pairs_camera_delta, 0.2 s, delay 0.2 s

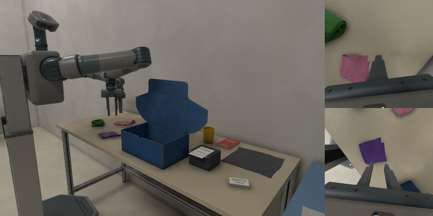R -335 39 1450, 0 97 23, 99 -3 14, 37. L -363 32 1877, 0 98 22, 11 -22 97, 0. Base. Camera 528, 0 -97 -23

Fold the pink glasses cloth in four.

R: position x=+0 y=+0 z=+0 | L: position x=-3 y=+16 z=-18 rotation rx=+0.4 ry=+8.8 rz=+1.9 grip=+1
